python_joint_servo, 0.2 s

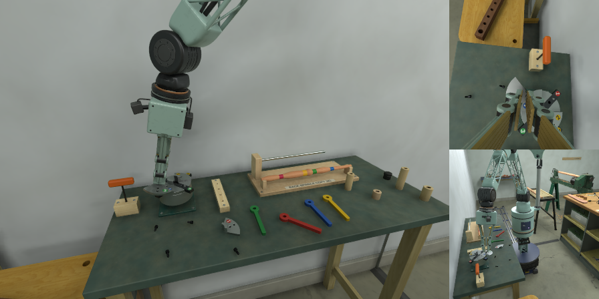R joints 33 35 97 1 31 -29, 781 -485 1011, 26 -16 -95, -9 -99 14, 9. Torso joints 75. Base. Camera 699 93 1325, -17 -90 -40, -98 21 -4
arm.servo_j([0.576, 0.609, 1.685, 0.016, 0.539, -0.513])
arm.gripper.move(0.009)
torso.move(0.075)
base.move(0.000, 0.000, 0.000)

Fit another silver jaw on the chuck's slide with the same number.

arm.servo_j([0.602, 0.619, 1.623, 0.017, 0.660, -0.839])
arm.gripper.move(0.000)
